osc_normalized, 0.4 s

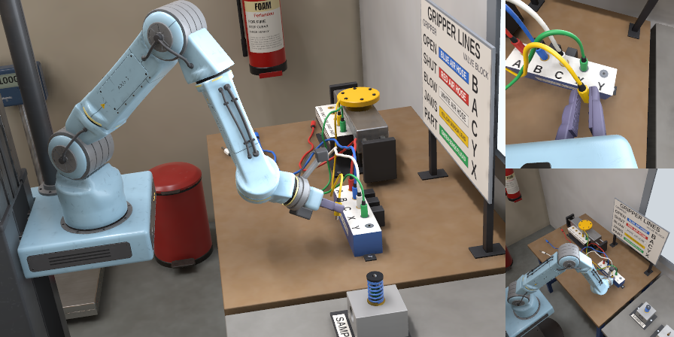R 587 -220 100, 81 17 -56, 37 -90 25, 13. Camera 370 -1591 870, 4 90 -43, 99 -9 -11

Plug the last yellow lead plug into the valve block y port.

[0.099, 0.004, -0.015, 0.271, -0.251, -0.271, 1.00]
